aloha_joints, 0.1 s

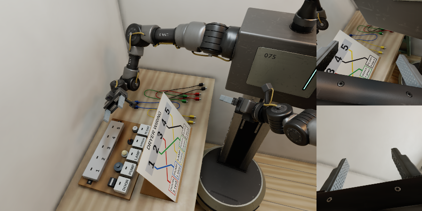R joints -48 74 -6 92 68 40 -50, 393 -563 367, 84 45 32, -54 57 62, 80. L joints 104 2 -118 132 0 -1 -138, 188 -128 388, -53 -69 -50, -40 72 -57, 110. Torso joints 934. Base. Camera 806 -136 1058, -57 -30 -77, -40 91 -6
[1.817, 0.028, -2.051, 2.304, -0.005, -0.026, -2.406, 1.00, -0.841, 1.295, -0.101, 1.613, 1.195, 0.702, -0.871, 0.73, 0.934, 0.000, 0.000, 0.000]

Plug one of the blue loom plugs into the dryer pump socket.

[1.817, 0.028, -2.051, 2.304, -0.005, -0.026, -2.406, 1.00, -0.935, 1.283, -0.139, 1.633, 1.175, 0.522, -1.028, 0.73, 0.934, 0.000, 0.000, 0.000]
